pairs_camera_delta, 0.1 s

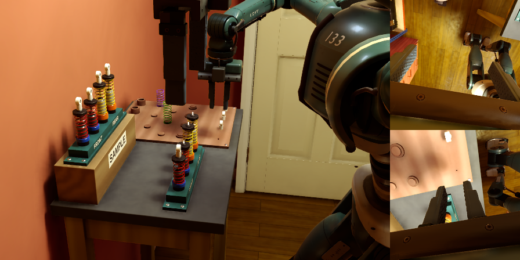R 65 -70 1177, -1 90 43, 99 8 -15, 26. L -8 -63 501, -1 90 43, 19 -42 89, 110. Base. Camera 547, 1 -90 -43

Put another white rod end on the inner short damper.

R: position x=+9 y=+2 z=+48 rotation rx=+0.3 ry=-0.6 rz=-0.6 | L: position x=+0 y=+0 z=+0 | base forward=+0 left=+0 turn_left=+0.0
